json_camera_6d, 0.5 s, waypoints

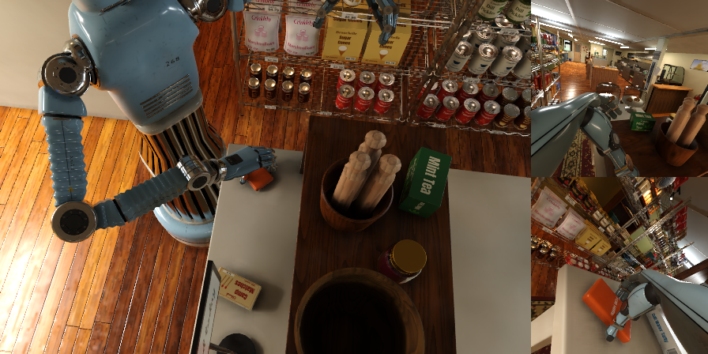R -34 -17 1247, 17 53 83, 78 -59 21, 70, tips 16 47 128, 25 134 128, 7 134 128, -11 130 122, -27 132 106. L 171 -295 837, -23 92 31, -96 -27 8, 108, tips 16 -23 126, 25 -155 127, 6 -155 127, -11 -156 122, -28 -156 103. Camera 1157, 0 -41 -91
{"right": {"position": [-0.034, -0.017, 1.247], "rotation": [-0.601, -0.612, 0.514, 0.781, -0.587, 0.214], "gripper": 0.070, "thumb": [0.016, 0.047, 0.128], "index": [0.025, 0.134, 0.128], "middle": [0.007, 0.134, 0.128], "ring": [-0.011, 0.130, 0.122], "little": [-0.027, 0.132, 0.106]}, "left": {"position": [0.171, -0.295, 0.837], "rotation": [-0.154, 0.277, -0.948, -0.961, -0.265, 0.079], "gripper": 0.108, "thumb": [0.016, -0.023, 0.126], "index": [0.025, -0.155, 0.127], "middle": [0.006, -0.155, 0.127], "ring": [-0.011, -0.156, 0.122], "little": [-0.028, -0.156, 0.103]}}

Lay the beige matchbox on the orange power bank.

{"right": {"position": [-0.039, -0.026, 1.234], "rotation": [-0.602, -0.612, 0.513, 0.780, -0.587, 0.215], "gripper": 0.087, "thumb": [0.016, 0.037, 0.127], "index": [0.025, 0.141, 0.128], "middle": [0.007, 0.141, 0.128], "ring": [-0.011, 0.141, 0.122], "little": [-0.027, 0.143, 0.106]}, "left": {"position": [0.171, -0.294, 0.836], "rotation": [-0.149, 0.277, -0.949, -0.962, -0.264, 0.075], "gripper": 0.108, "thumb": [0.016, -0.023, 0.126], "index": [0.025, -0.155, 0.127], "middle": [0.006, -0.155, 0.127], "ring": [-0.011, -0.156, 0.122], "little": [-0.028, -0.156, 0.103]}}
